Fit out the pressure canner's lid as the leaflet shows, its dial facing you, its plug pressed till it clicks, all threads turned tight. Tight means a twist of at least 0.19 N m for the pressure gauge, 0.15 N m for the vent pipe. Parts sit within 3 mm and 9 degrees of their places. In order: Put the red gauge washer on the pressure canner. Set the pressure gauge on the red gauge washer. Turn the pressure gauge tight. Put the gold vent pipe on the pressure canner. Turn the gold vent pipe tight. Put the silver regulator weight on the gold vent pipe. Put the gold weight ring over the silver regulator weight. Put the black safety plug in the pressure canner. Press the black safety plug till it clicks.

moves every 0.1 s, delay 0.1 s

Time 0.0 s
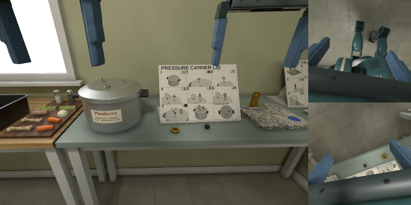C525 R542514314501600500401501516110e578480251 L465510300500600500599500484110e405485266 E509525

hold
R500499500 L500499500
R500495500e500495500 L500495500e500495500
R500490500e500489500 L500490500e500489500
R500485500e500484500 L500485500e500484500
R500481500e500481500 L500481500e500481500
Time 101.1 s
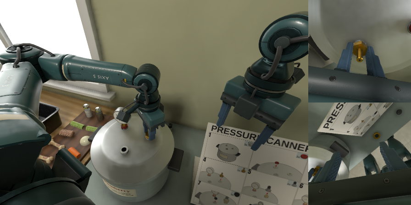C538 R548570304500600500561500421075e593499246 L495599328501600500469500595025e419538333 E535538

L500500500500553501500e499497500
L500500500500553500500
L500500500500554500500
L500500500501554501500
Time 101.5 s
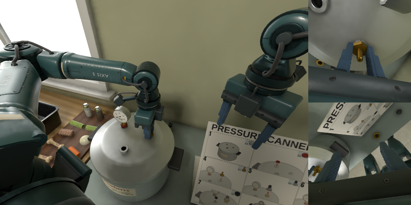C538 R548569304500600500561500421075e593499245 L495598328501600500538500592025e419536333 E535538

L500500500501553501500e500498501
L500500500500553500500
L500500500500553500500
L500500500500554501500
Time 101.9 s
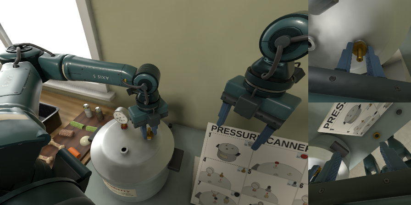C538 R548570304500600500561500421075e593499246 L495599328500600500596500527025e419538333 E535538

L500500500500553501500
L500500500500553501500e501498501
L500500500500554501500
L500500500500553501500
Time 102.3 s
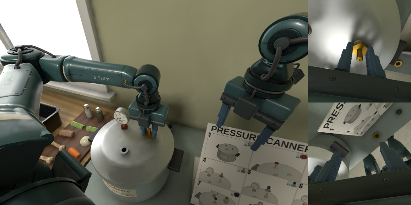C538 R548571304500600500561500421075e593500246 L495600328500600500586499449025e420539333 E535538

L500500500500536501500
hold
L500500500500503500500
hold
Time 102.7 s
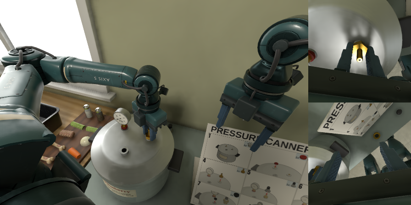C538 R548571304500600500561500421075e593500246 L495600328500600499566499425025e420539333 E535538

hold
L500500500500500500512
hold
hold
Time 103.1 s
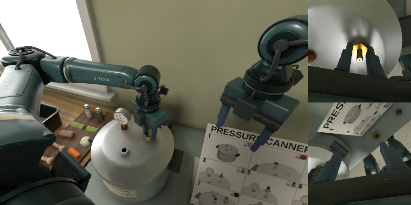C538 R548571304500600500561500421075e593500246 L495600328500600499566499424031e419539333 E535538

hold
L500500500500498500500
L500500500500481500500
L500500500500459500500e501498500
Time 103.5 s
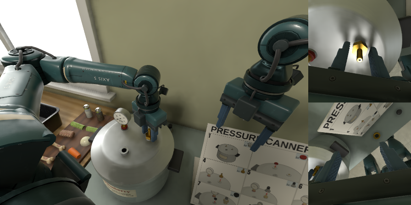C538 R548571304500600500561500421075e593500246 L495600328500600499569499428037e419539333 E535538

L500500500500447500500
L500500500500445500500
L500500500500445500500e501499500
L500500500500444500500
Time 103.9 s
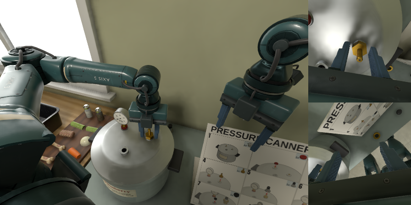C538 R548571304500600500561500421075e593500246 L495600328500600499600500508037e420539333 E535538

L500500500500445499500
L500500500500444499500e499498499
L500500500500445500500
L500500500500445500500
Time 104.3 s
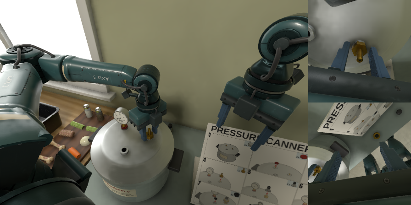C538 R548570304500600500561500421075e593499246 L495599328501600500569500572037e419538333 E535538

L500500500500445500500
L499500500500445500500e501499500
L500500500500444500500
L500500500500445500500
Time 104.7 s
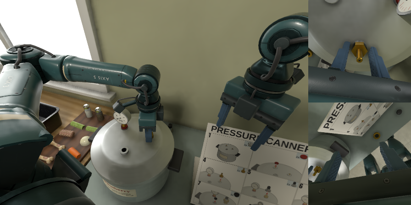C538 R548570304500600500561500421075e593500246 L495600328500600500492500600037e419538333 E535538

L500500500500445500500e500498500
L500500500501445499500
L500500500501445500500
L500500500500444500500
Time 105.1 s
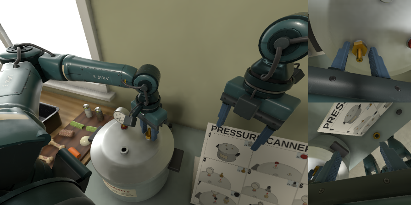C538 R548570304500600500561500421075e593500246 L495599328500600501421500562037e419538333 E535538

L500500500500444499500e501499500
L500500500500446499500
L500500500500464500500
L500500500500485500500
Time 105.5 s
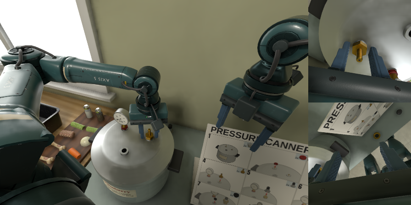C538 R548571304500600500561500421075e593500246 L495600328500600500401500487037e420539334 E535538

hold
L500500500500500500483
hold
hold
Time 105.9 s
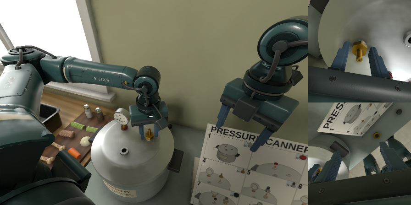C538 R548571304500600500561500421075e593500246 L495600328500600500402500480029e420539334 E535538

hold
L500500500500502500500
L500500500500519500500
L500500500500540500492
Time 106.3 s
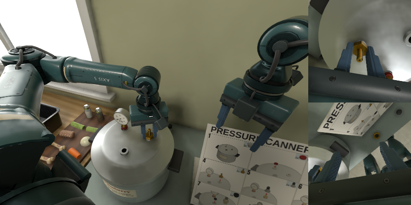C538 R548571304500600500561500421075e593500246 L495600328500600500401500485026e420539334 E535538

L500500500500551500500e499497499
L500500500500553501500
L500500500500555501500
L500500500500554501500
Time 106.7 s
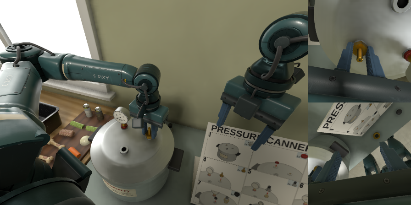C538 R548570304500600500561500421075e593499246 L495599328500600500418500557025e420537333 E535538

L500500500500554501500
L500500500500554501500e499497500
L500500500500555500500
L500500500500554501500
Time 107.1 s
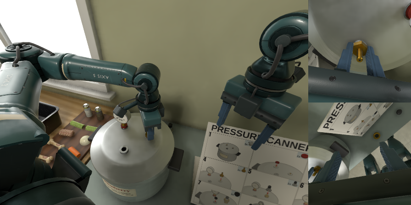C538 R548569304500600500561500421075e593499246 L495598328500600500485500599025e419537333 E535538

L500500500500554501500
L500500500500554500500
L500500500500554500500e500498500
L500500500500554500500
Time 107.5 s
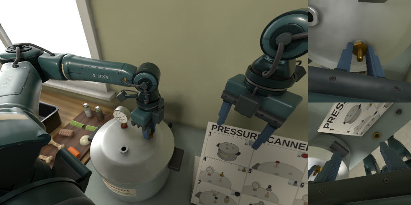C538 R548569304500600500561500421075e593499246 L495598328500600500562500578025e419538333 E535538

L500500500500554500500
L500500500500554501500
L500500500500545500500
L500500500500535500500e501498500
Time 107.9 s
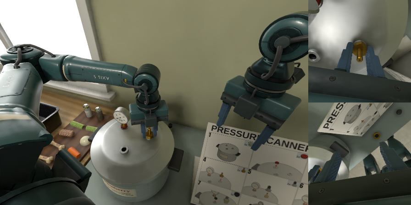C538 R548570304500600500561500421075e593499246 L495599328500600499599500510025e420538333 E535538

L500500500500529501500
L500500500500527500500
L500500500500519500500
hold
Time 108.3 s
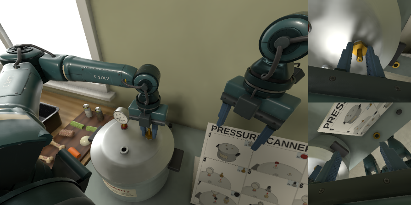C538 R548570304500600500561500421075e593499246 L495599328500600499595500469025e419538333 E535538

hold
L500500500501501500516
hold
hold
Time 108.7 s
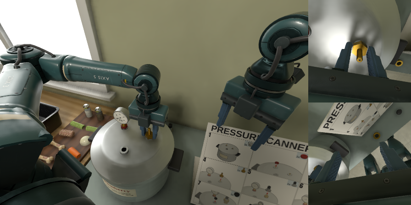C538 R548570304500600500561500421075e593499246 L495599328500600500594500466034e420538333 E535538

hold
hold
hold
Le501496500
Le502490500
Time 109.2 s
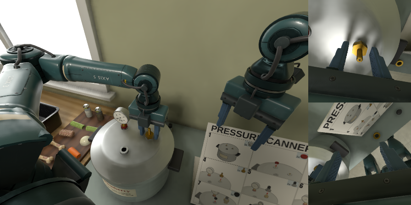C538 R548570304500600500561500421075e593499246 L495599328500600500594500466041e420538333 E535538

Le501484499
Le503484499
Le504484499
L500500500499500500500e504480498
